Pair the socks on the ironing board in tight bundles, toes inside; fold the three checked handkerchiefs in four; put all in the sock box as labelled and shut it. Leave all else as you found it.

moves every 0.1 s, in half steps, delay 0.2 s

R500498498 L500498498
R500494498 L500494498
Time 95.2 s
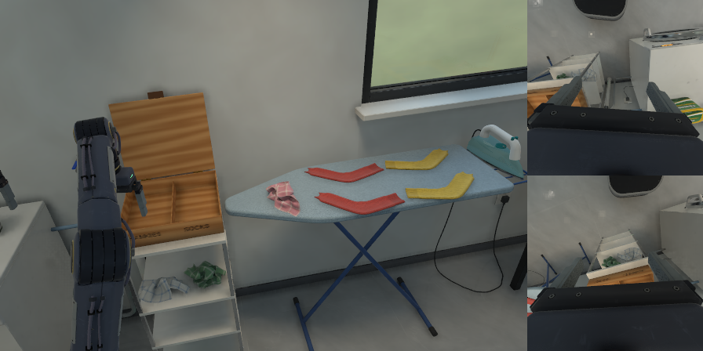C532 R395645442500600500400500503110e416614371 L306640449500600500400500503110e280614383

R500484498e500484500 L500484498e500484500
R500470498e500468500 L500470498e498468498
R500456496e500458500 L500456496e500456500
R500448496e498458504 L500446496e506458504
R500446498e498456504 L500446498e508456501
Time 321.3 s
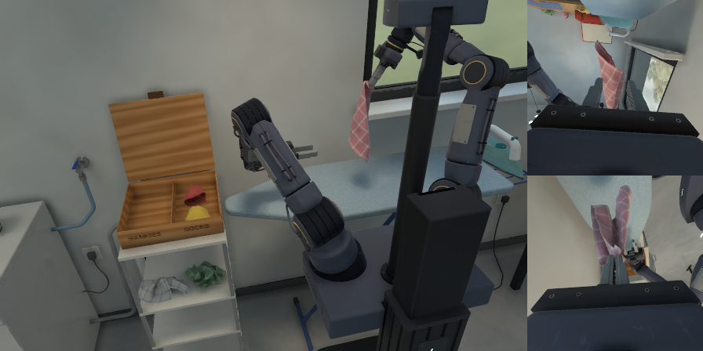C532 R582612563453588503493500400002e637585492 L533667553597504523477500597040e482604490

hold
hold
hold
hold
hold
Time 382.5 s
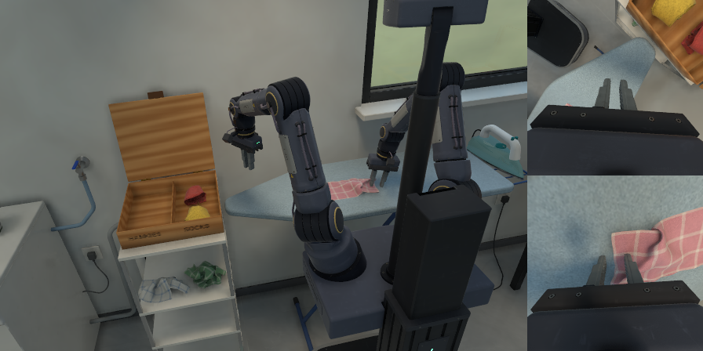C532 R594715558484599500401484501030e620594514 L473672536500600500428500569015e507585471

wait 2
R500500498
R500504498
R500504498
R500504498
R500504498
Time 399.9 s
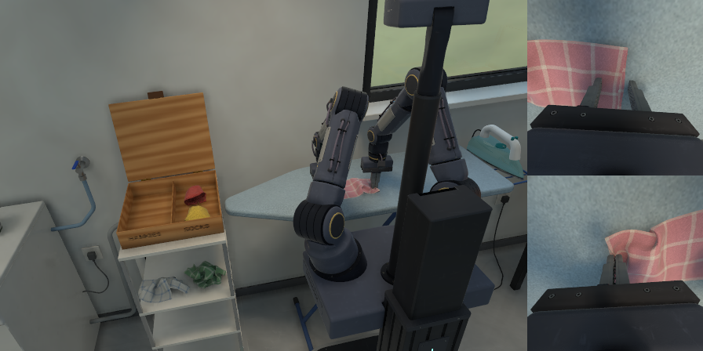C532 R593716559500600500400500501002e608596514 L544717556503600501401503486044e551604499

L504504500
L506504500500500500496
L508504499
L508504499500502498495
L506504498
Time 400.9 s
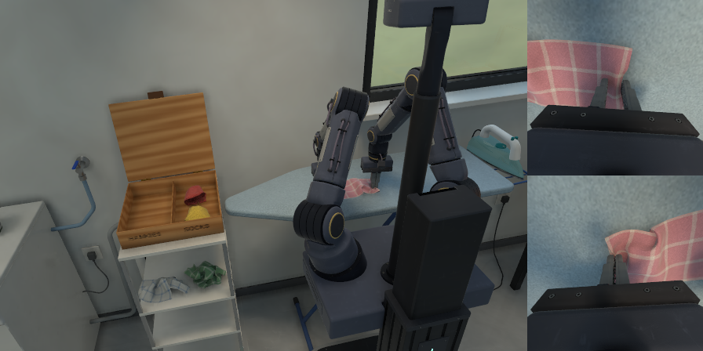C532 R593716559500600500400500501002e608595514 L546717556504600501401504486020e551604499

hold
L504506498500500500497
L506506498
L506506498500500500494
L508506497500500500494
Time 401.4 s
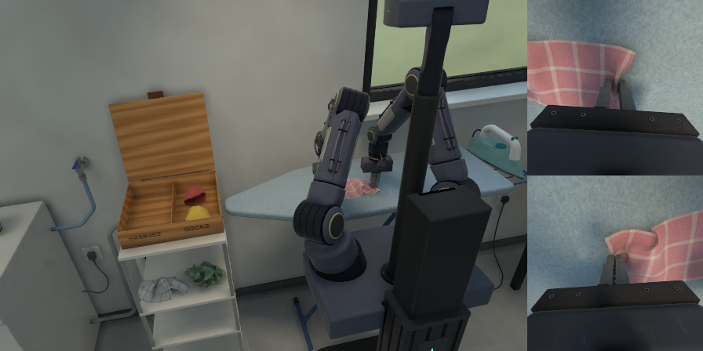C532 R593716559500600500400500501002e608595514 L547717556504600501401504486012e552604499

L506506498
L508506499
L510506499
L508506497500500500490
hold
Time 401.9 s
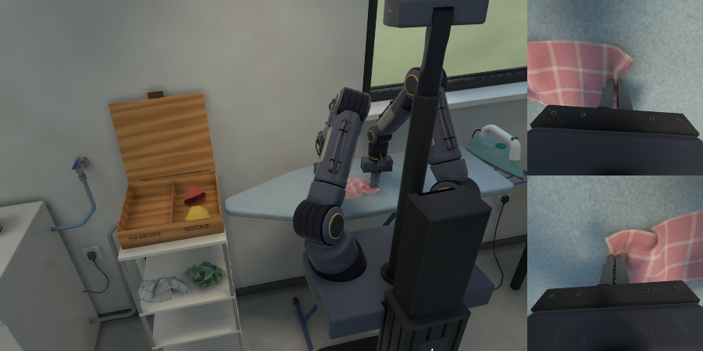C532 R593716559500600500400500501002e608595514 L548717557504600501401504486006e553604499

hold
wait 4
L504502498498500500500
L502498496498498502500
L500492496498498504500
L500490496498500504500
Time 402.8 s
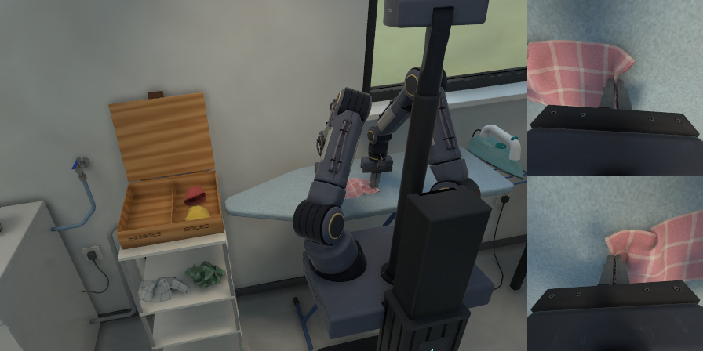C532 R593716559500600500400500501002e608595514 L549717557503600501401503486004e554605499

L498492498
hold
hold
hold
hold
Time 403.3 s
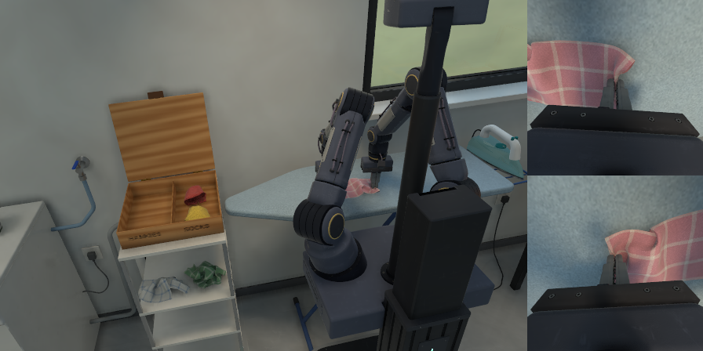C532 R593716559500600500400500501002e608595514 L549715556501600500401501486004e555604498

L496498498
L492498497
L490498495
L490498495
L490498495
L490498495
L490498495500500502500
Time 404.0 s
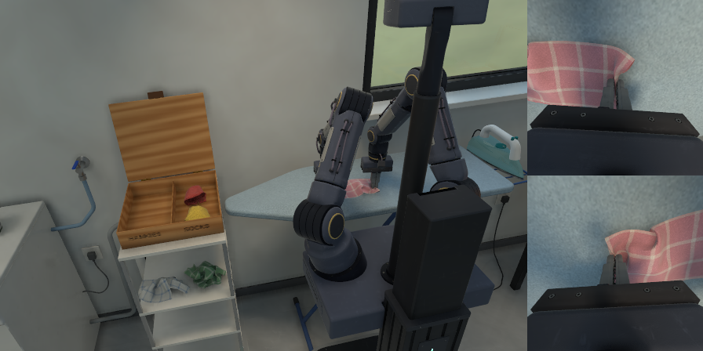C532 R593716559500600500400500501002e608595514 L547715556501600500401501486004e553603498

L490498497
L490496497
L490496495
L490498495
L490498495
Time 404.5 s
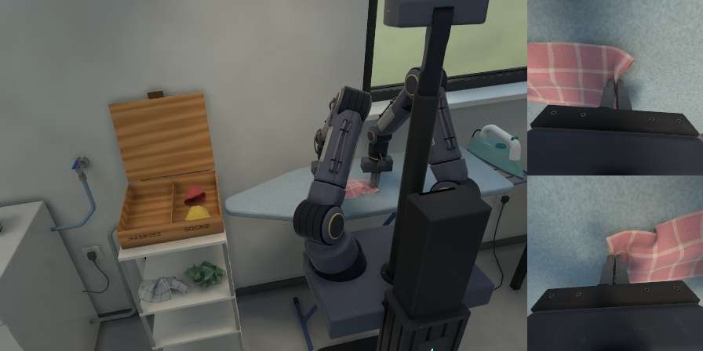C532 R593716559500600500400500501002e608595514 L544714555500600500401500486004e552603498

L490498495
L490498495
L488498495
L488496495
L488496495
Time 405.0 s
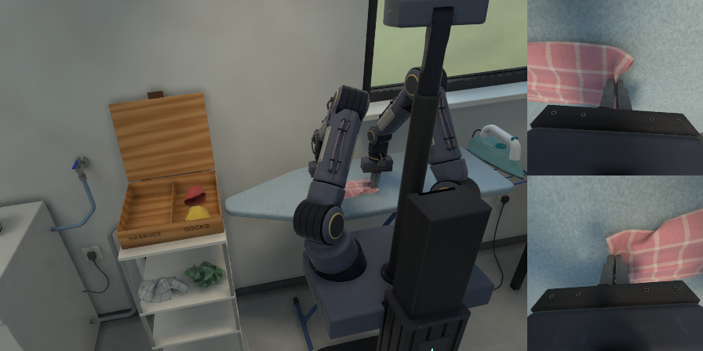C532 R593716559500600500400500501002e608595514 L542714554500600500401500486004e550602497

R500498498 L500500498
hold
hold
hold
L500498498
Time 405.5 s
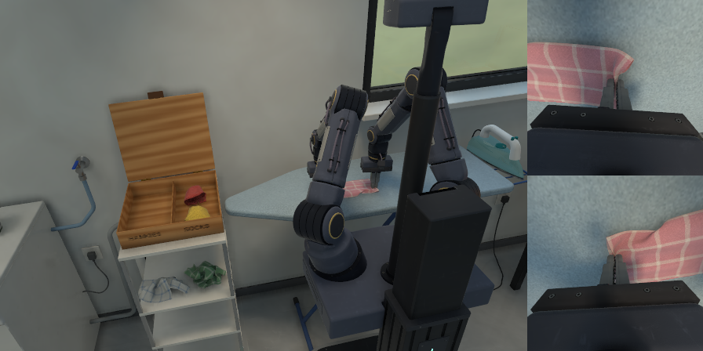C532 R593716559500600500400500501002e608595514 L541714554500600500401500486004e550602497

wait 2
R500498498500500500518
hold
R502496498
R502494498
R502492498
R502492500
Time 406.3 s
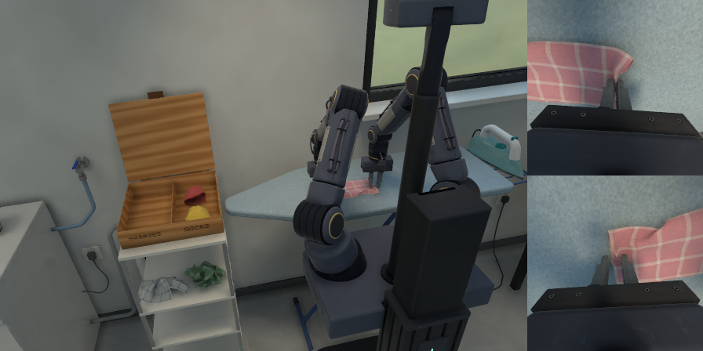C532 R593716559500600499400500501020e609595513 L541714554500600500401500486004e550602497

R504492500
R504490500
R506484498502500500500 L500494500500498504500
R508480497502498500500 L502490500498498506500
R512474499 L506484498498500506500
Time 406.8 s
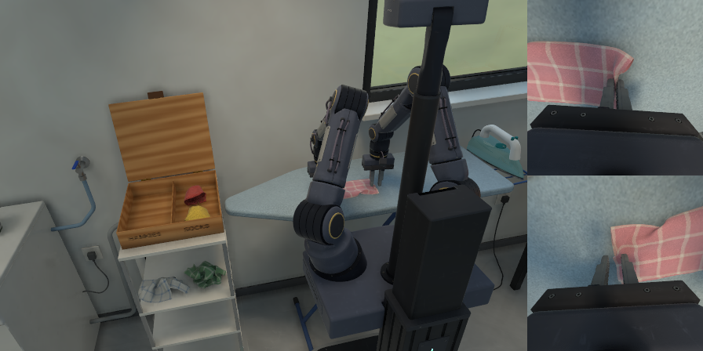C532 R594713559500600500400500501020e610594512 L541714554499600500401499485004e551602497

R516468501500496500500 L506478498498500506500
R520464502 L506474500500500506500
R524464502500496500500 L506476500500500506500
R530464504500488500500 L508478499499500508500
R539464505500480500500 L510478499497500510500
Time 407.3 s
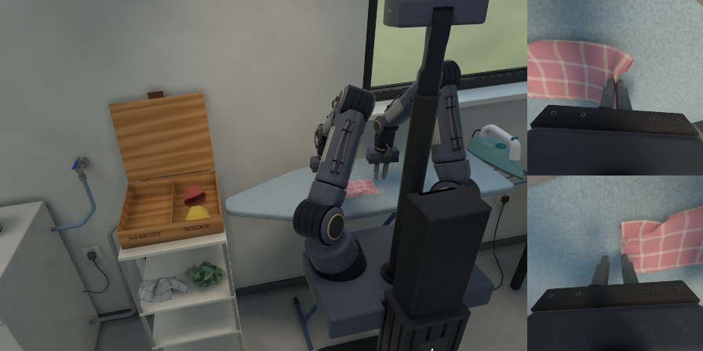C532 R599705560500600500400500498020e616590507 L542708554494600499401494485004e555601494

R551464506500478500500 L510478499497502510500
R561462507500478498500 L512478501499502508500
R569462509500476498500 L514478501499502508500
R575462510500476500500 L516478501499500510500
R577466510500478500500 L518480501497500510500
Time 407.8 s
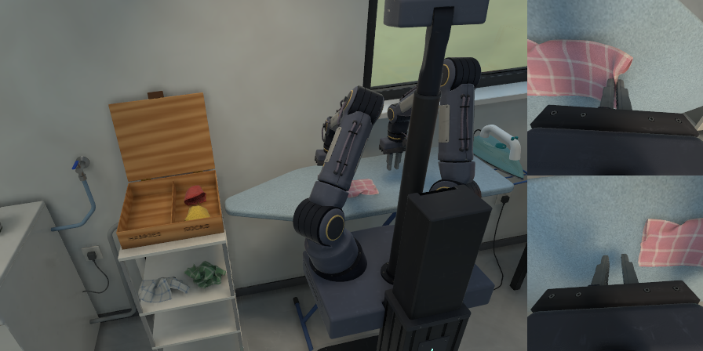C532 R613695562500600500403500478020e627588502 L546703555485599497402485487004e560602491

R579466512500476500500 L522480500497502510500
R585468511500472498500 L526480502499502512500
R589470509500470498500 L532480503499502514500
R593472509500470500500 L539480505497502514500
R599474510500470500500 L544482505497502516500
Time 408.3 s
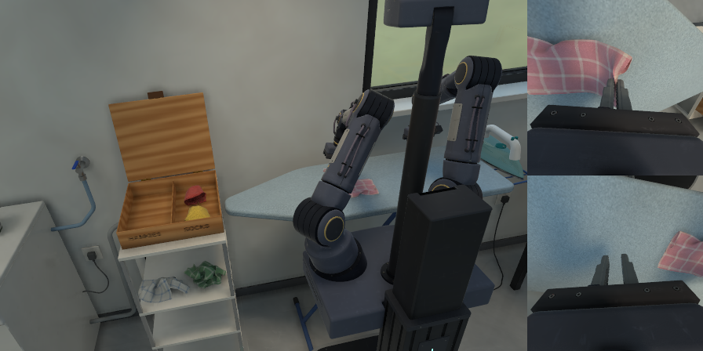C532 R636687565500600500411500455020e638587498 L552697556475597496404474488004e567605489

R593478509500470498500 L546486504499500516500e542534497
R585480505500470498500 L548490504499502516500e542538499
R572484502500474500500 L546498504499502514500e536538503
R566486503502480500500 L546506504499504514500e535542507
R558488501502484498500 L546512504499504514500
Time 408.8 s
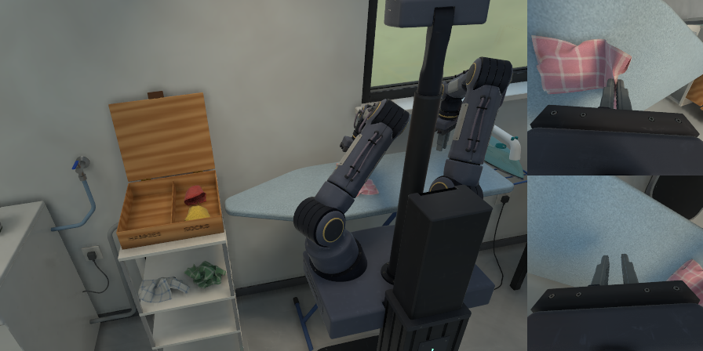C532 R660681568500600500426499433020e644589499 L565695558461592494409461490004e577613488

R550490498500486498500 L544516503499504514500
R538492497500484500500 L540520503499502514500
R526494498500486500500 L536522503499502514500
R512496499500492498500 L528522502499502510500
R504496498500496498500 L526524500499502508500
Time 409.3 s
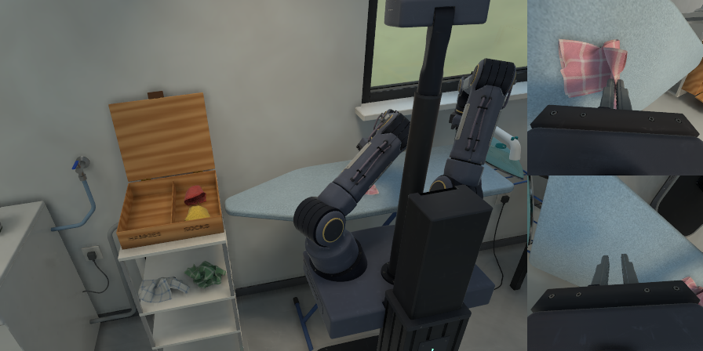C532 R672680568500600500436500423020e647591500 L577699559449586495414449493004e585625491

L522524500501502508500
L520526498501502508500
L516528499501502508500
R498498498 L512528499501502508500
L506518498
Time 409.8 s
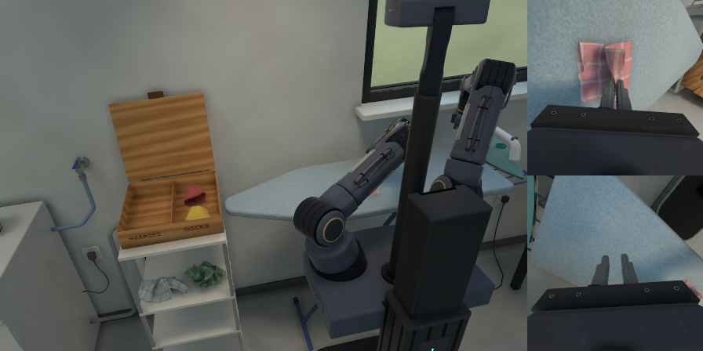C532 R673679568500600500438500422020e647591500 L583705560443582495418443495004e588633493

hold
L498498498
hold
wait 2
L498498496
L496498496
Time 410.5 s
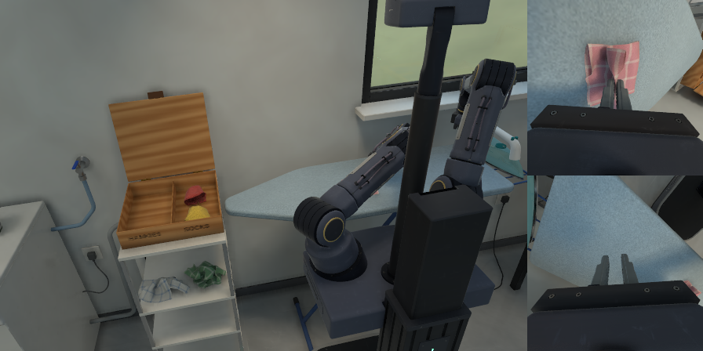C532 R673679568500600500438500422020e647591500 L584709560441580496420441495004e589638494

hold
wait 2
L504504498
L508510497502502500500
L508512495
L506508496502502500518
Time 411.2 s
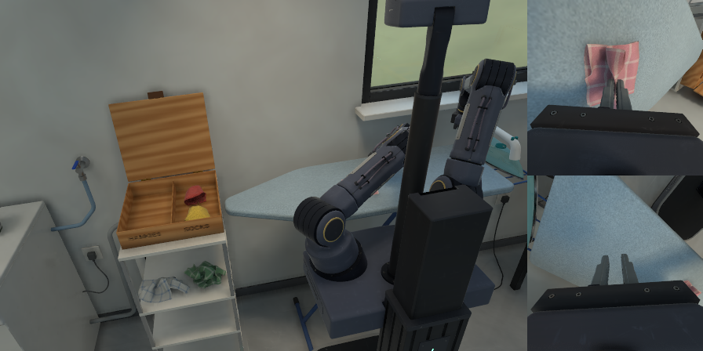C532 R673679568500600500438500422020e647591500 L585710560441580496420441495004e589639493

L504504498500500500500
R496498498
hold
hold
L500498498
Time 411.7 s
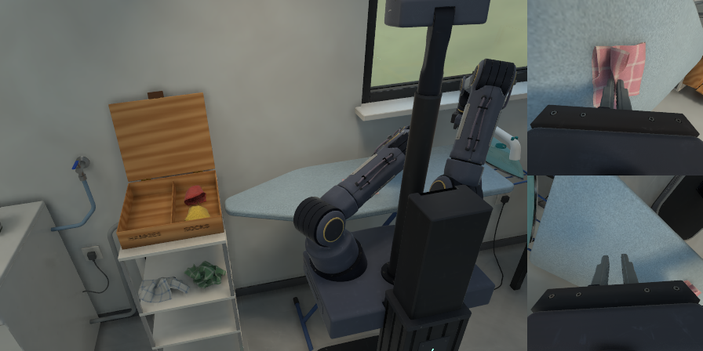C532 R673679568500600500438500422020e647591500 L586711560441580497420441495017e590640494

hold
L500498498
L502496498
L506496498500500496500
L510498499502500494500
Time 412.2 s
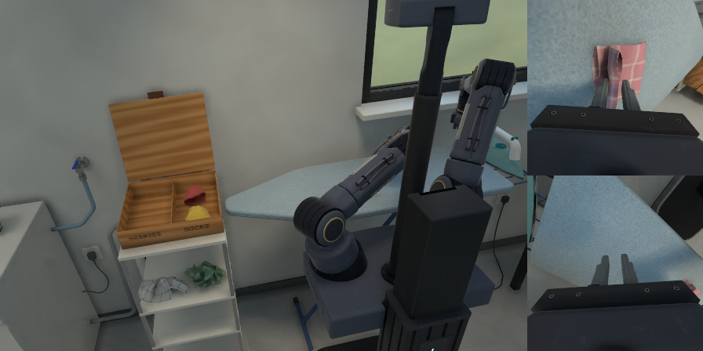C532 R673679568500600500438500422020e647591500 L587711560441580497420441495022e590640494

L514498499502500494500
L520498500501500492500
L524498500499500492500
L526496500499500492500
L526498500500500494500
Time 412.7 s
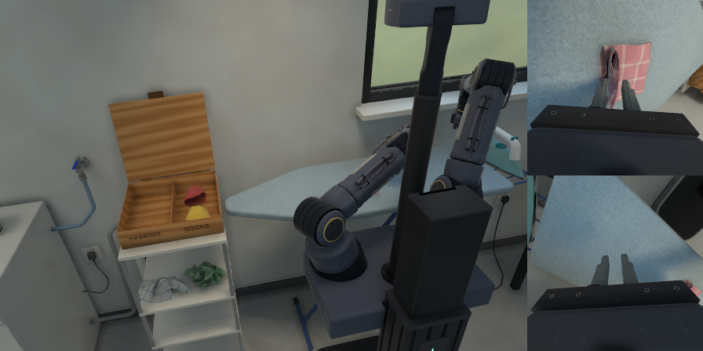C532 R673679568500600500438500422020e647591500 L591711560445584497416445495022e589640495

L524496500501500492500
L522490498501500488500
L522478498503500482500
L516468499502500480500
L510462497500500480500
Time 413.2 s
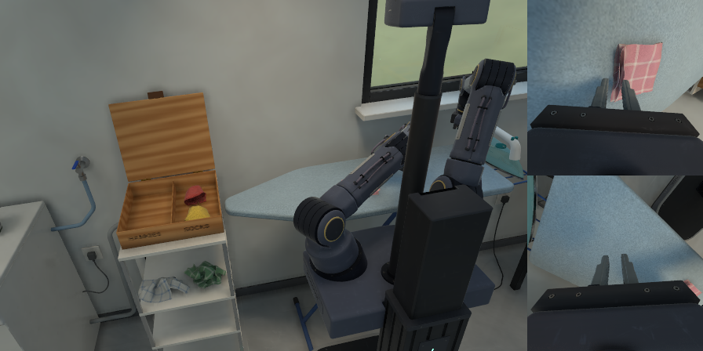C532 R673679568500600500438500422020e647591500 L598709561453588497412453495022e588638495

L500460496500500478500e485452487
L486458495502498476500
L469454492502496474500
L455452489502496472500
L439448489502498472500
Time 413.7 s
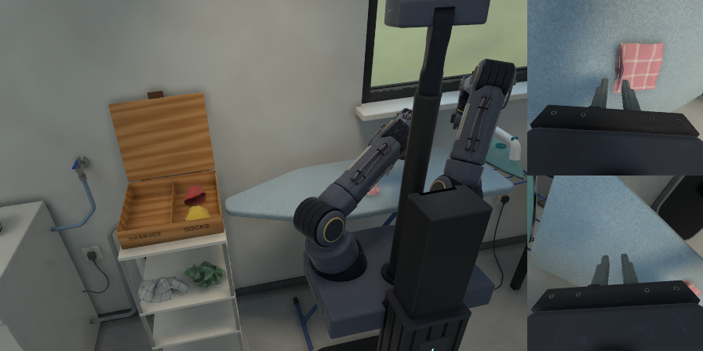C532 R673679568500600500438500422020e647591500 L599701561469595498405469494022e584627492

L435450487500498476500
L455466489501498484500
hold
hold
hold
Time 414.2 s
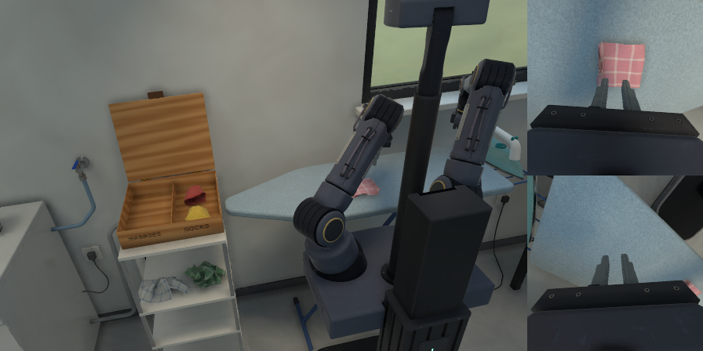C532 R672679568500600500438500422020e647591500 L585689558492600499401492491022e570606487

R461496489500514500500 L466518497500498496512
R426496482500526500500 L437536495501496492500
R416496480502530500500 L429542493503494488500e473484508
R428496482502532500500 L441540495503494488500
R449498486500532502500 L454540496501494488500
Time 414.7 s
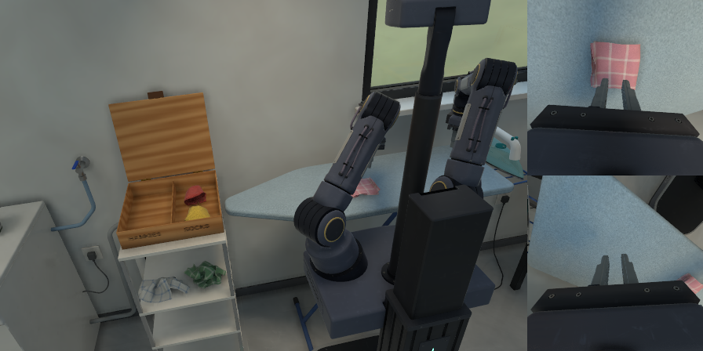C532 R663679566500600500429500430020e645588496 L578694558496600499401496489034e566603488

R465498491500530502500 L463540495501496490500
R482498495500518500500 L475538494502496494500
R494498496500506500500 L486534495502498496500
L490534497
L490534497500498498500
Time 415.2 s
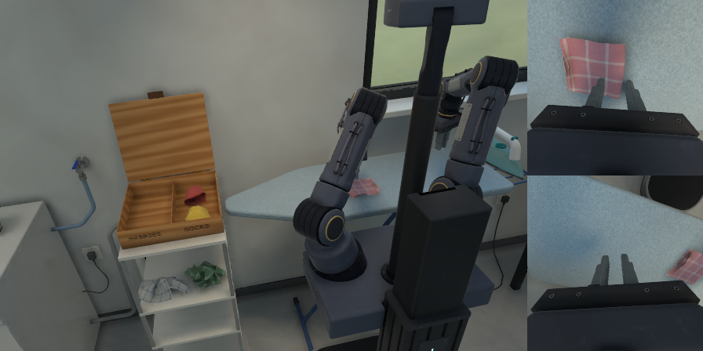C532 R653679564500600501415500448020e644587493 L568704557504600500401504485034e561603491

L492532497
L496530496
L498518496
hold
hold
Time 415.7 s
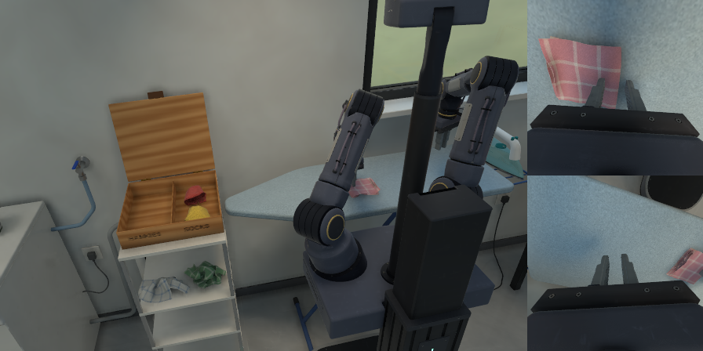C532 R653679564500600501414500448020e644587493 L566713557506600501401506484034e560605495

hold
L498500498
L498502498
L498504498
L500506498
L500506498
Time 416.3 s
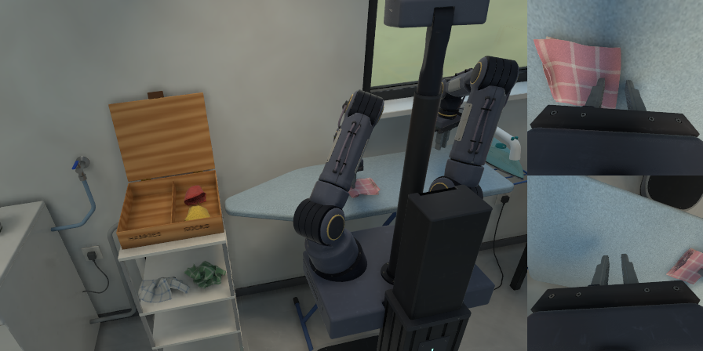C532 R653679564500600501414500448020e644587493 L566715557506600501401506484034e560606496

L500504498
L500504498
L500504498
L498506498
L498506498
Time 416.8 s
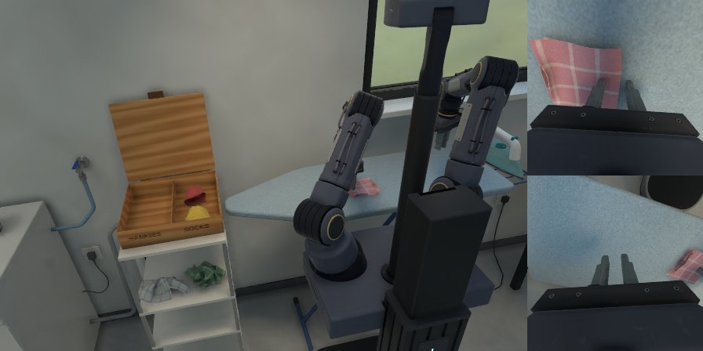C532 R653679564500600501414500448020e644587493 L566716557506600501401506484034e561607497

hold
hold
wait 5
L498506498502498498496
L500506498
L500506498500500500492
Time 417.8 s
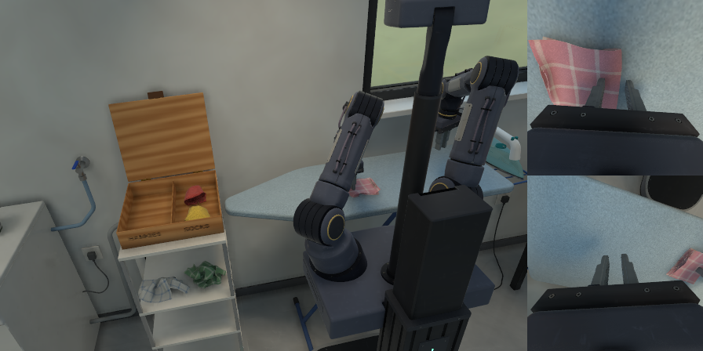C532 R653679564500600501414500448020e644587493 L566717557506600501402506484034e561607497

L502506498
L506506498500500498488
L504506498
L502506498500500500493
L504506498
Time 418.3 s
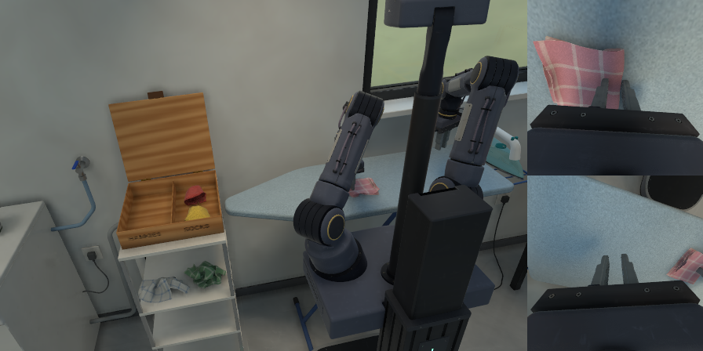C532 R653679564500600501414500448020e644587493 L567717557506600501402507484022e561607497

L506508498500500500494
L506508498
L508508497500500500493
L510508497500500500493
L512510497500500500495
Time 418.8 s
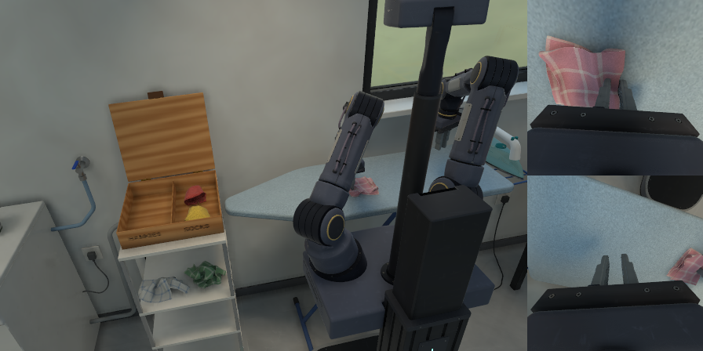C532 R653679564500600501414500448020e644587493 L568716557506600501402506483010e561607497

L512510497500500500495
L510510497500502500495
L508510497500502500495
L506510496500500500495
hold
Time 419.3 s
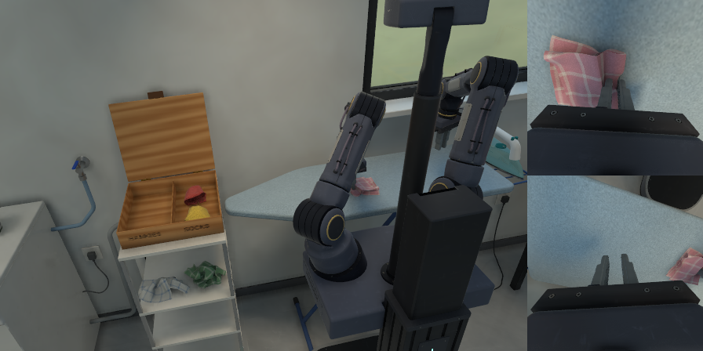C532 R653679564500600501414500448020e644587493 L569716558506600502401506484009e562608496

hold
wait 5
L506502496500500496500
L504492494
L502484494500502494500
L500478494
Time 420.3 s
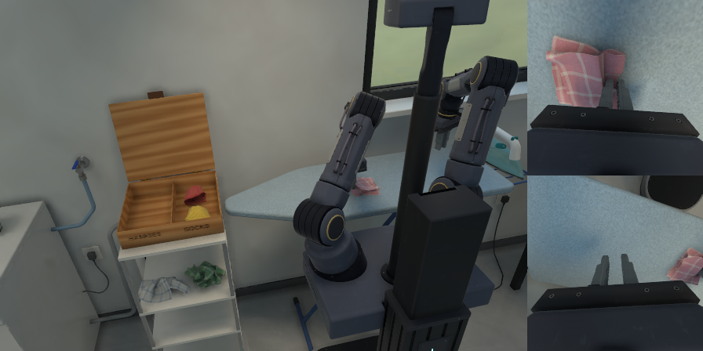C532 R653679564500600501414500448020e644587493 L570715558507600502402507483006e562607496

L496472494500500496500
L496464494500500496500
L494460496500496494500
L490458499499494492500
L486456497499492492500
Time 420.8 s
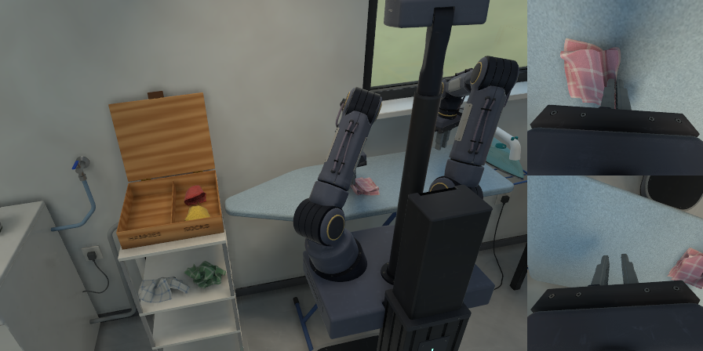C532 R653679564500600501414500448020e644587493 L570707557512599502402512483002e557602493

L482452495500492494500
L480446496500492494500e478476478
L476444496501492492500e476476478
L472440496501492492500
L470442496500492494500
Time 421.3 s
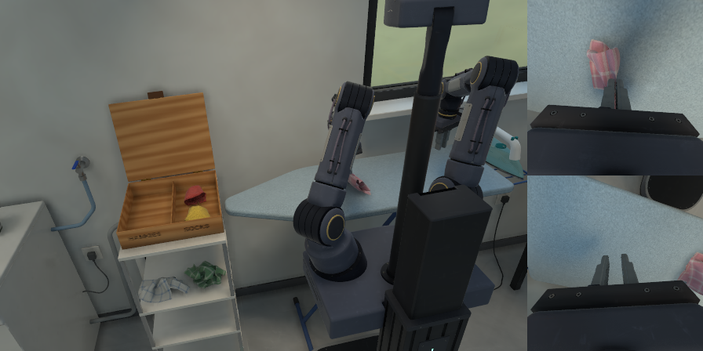C532 R653679564500600500414500448020e644587493 L565694556518598503405518476002e550595488

L482464495
L492486497500498498500
hold
hold
hold
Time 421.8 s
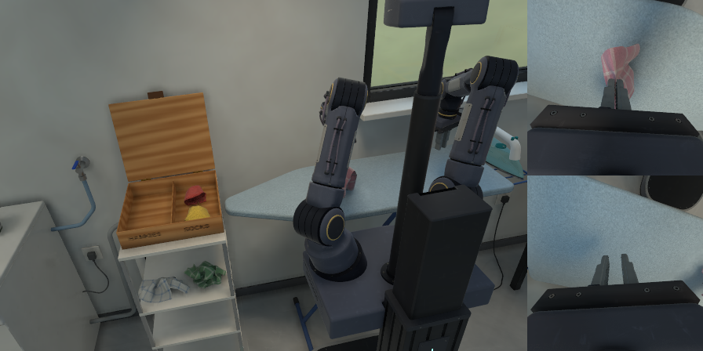C532 R653679564500600500414500448020e644587493 L561686556521598503406521472002e546592485

hold
hold
hold
hold
hold
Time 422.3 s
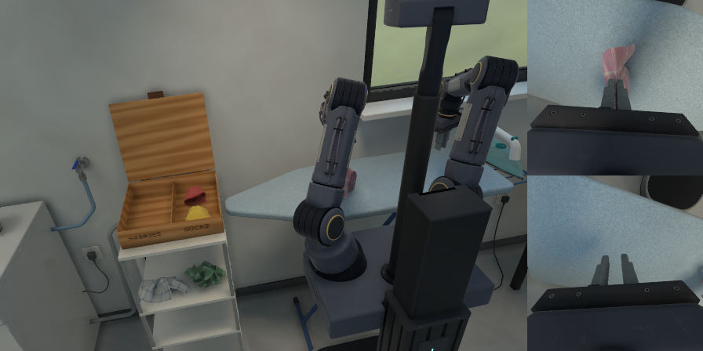C532 R653679564500600501414500448020e644587493 L561686556521598503406521473002e546592485

hold
hold
hold
hold
hold
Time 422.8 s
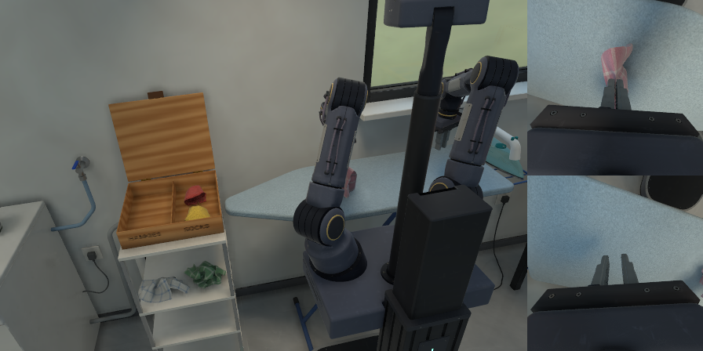C532 R653679564500600501414500448020e644587493 L561686556521598503406521473002e546592485

hold
hold
R483498489500502500500 L488490499500490502500
R467498483500506500500 L476480502500478502500
R460498481500506500500 L470476500498472502500
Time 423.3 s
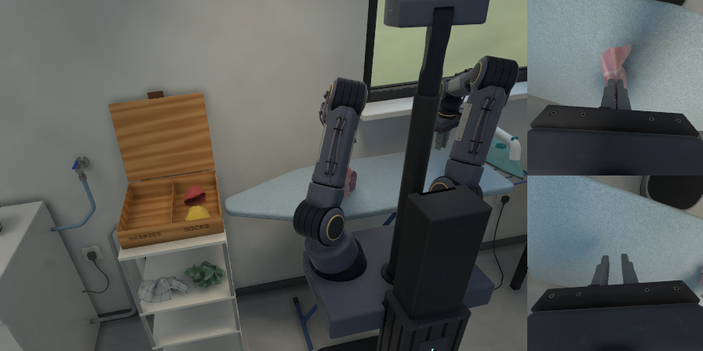C532 R652679564500600500414500449020e644587493 L560685556520598504407520470002e546592484

R462498481500506500500 L468478500498472504500
R465498483500506500500 L468480504498474504500
R467498483500508500500 L468480504500474504500
R467498483500508500500 L466482505500474504500
R469498484500506500500 L466482505498474502500
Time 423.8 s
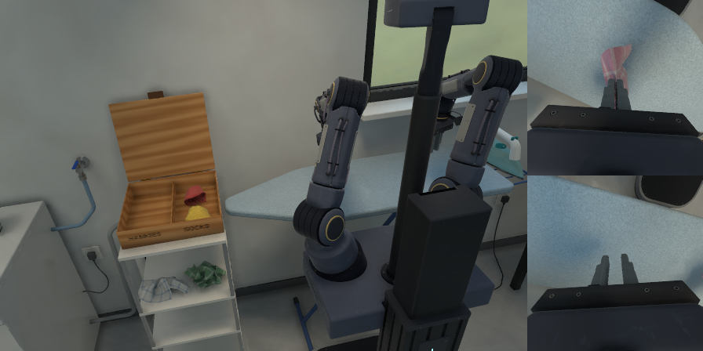C532 R643679559500600500411500455020e644585489 L552680558516598507417517447002e546590481

R473498486500506500500 L466482507498472502500
R475498488500506500500 L464484507500472504500
R479498488500506500500 L464488507500474504500
R483498489500506500500 L462488507498474504500e511506507
R487498493500506500500 L461490509498472504500e511508511
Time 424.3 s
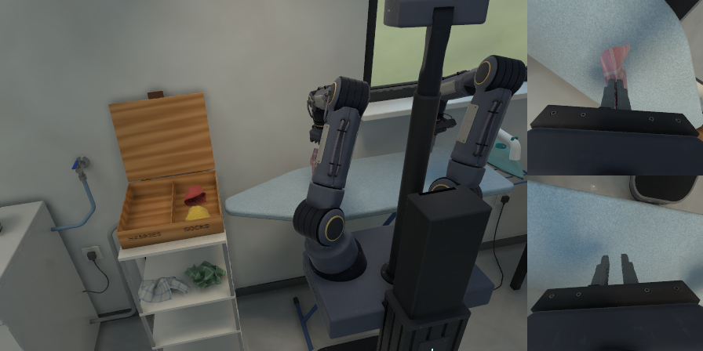C532 R636679556500600500408500460020e644585486 L543676560511599510432515429002e546590481

R494500494500506500500 L463490509500472504500e507508510
R496500496500504500500 L463492509500472502500e503506510
L461494509502472500500e499506512
L459494511502472500500
R500498498 L457494511502472500500
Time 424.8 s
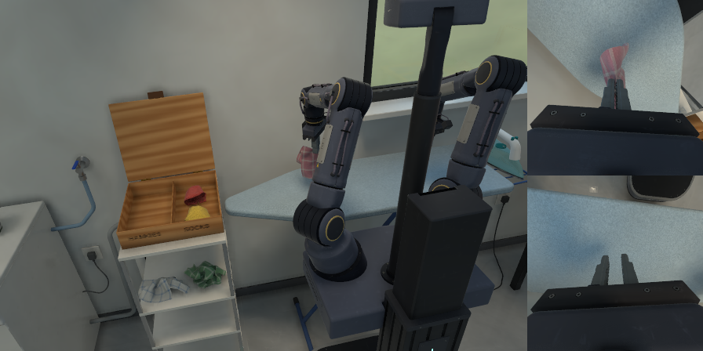C532 R634679555500600500407500464020e643585486 L533674563506599511452513413002e548592483

L457494513502472500500
L457496515504472500500
L455494516504470500500
L453494516502470500500
L453496518502470500500
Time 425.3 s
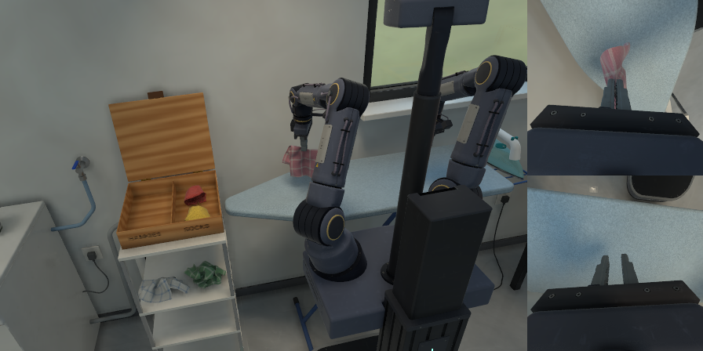C532 R634679556500600500407500464020e643585486 L523673567503599514473515405002e547593486

L453496520502472500500
L451496518502472500500
L451496518504472500500
L451498520504472500500
L453498520502472500500
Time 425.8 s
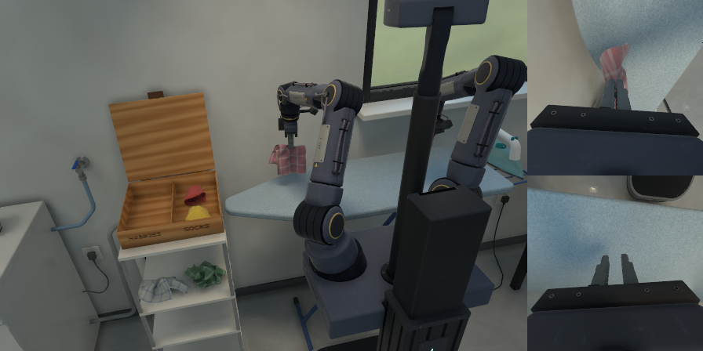C532 R634679556500600500407500464020e643585486 L510672573499599516502516401002e544597494

L471498512502482500500
L488498503
hold
hold
hold
